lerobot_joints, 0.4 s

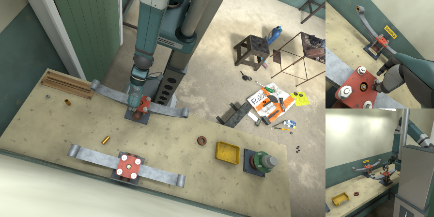R joints -89 45 129 -31 0, 55 451 145, 0 0 -100, 2 100 0, 15, tips 11 23 125, 15 64 126, 7 43 74. Torso joints 824. Base. Camera -1 741 866, -9 -41 -91, -95 -25 21
{"j1.pos": -88.8, "j2.pos": 44.7, "j3.pos": 129.5, "j4.pos": -30.9, "j5.pos": -0.1, "grip.pos": 16, "thumb_x.pos": 10.9, "thumb_y.pos": 23.4, "thumb_z.pos": 125.1, "index_x.pos": 15.4, "index_y.pos": 64.3, "index_z.pos": 125.6, "middle_x.pos": 6.7, "middle_y.pos": 43.2, "middle_z.pos": 73.8, "t1.pos": 824.3, "forward.pos": 0.0, "left.pos": 0.0, "turn_left.pos": 0.0}

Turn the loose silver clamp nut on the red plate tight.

{"j1.pos": -85.6, "j2.pos": 44.5, "j3.pos": 130.6, "j4.pos": -32.0, "j5.pos": -0.3, "grip.pos": 9, "thumb_x.pos": 15.8, "thumb_y.pos": 29.8, "thumb_z.pos": 124.8, "index_x.pos": 15.4, "index_y.pos": 63.4, "index_z.pos": 125.2, "middle_x.pos": 6.7, "middle_y.pos": 43.2, "middle_z.pos": 73.9, "t1.pos": 824.3, "forward.pos": -0.3, "left.pos": 0.0, "turn_left.pos": 0.1}
